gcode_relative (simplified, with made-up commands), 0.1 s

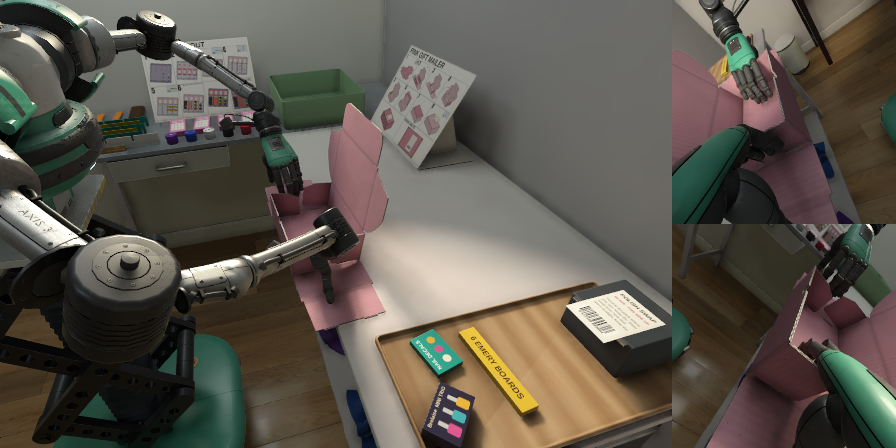R 477 -128 777, 3 3 -100, -1 100 3, 96, tips 15 -37 105, 22 130 107, 4 129 109, -12 131 105, -31 125 83. L 441 175 826, 0 0 -100, -19 98 0, 96, tips 15 12 123, 21 -106 124, 4 -105 126, -12 -107 122, -28 -104 102. Base. Camera 364 -720 1346, 20 78 -59, 96 -27 -3

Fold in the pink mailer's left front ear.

T2 G91 G1 X2.7 Y-7.0 Z0.6 A0.2 B-0.1 C-3.8 S96.0
